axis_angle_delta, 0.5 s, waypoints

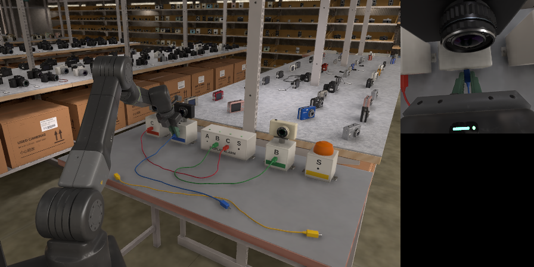R 568 566 56, 37 21 -90, 48 -88 0, 13. Base. Camera 42 -687 570, 43 83 -35, 89 -46 0

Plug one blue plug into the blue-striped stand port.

position: -0.2 -0.2 0.1; rotation: -0.64 0.77 -0.04 0.1; gripper: 3.0
base: -0.1 0.0 0.0
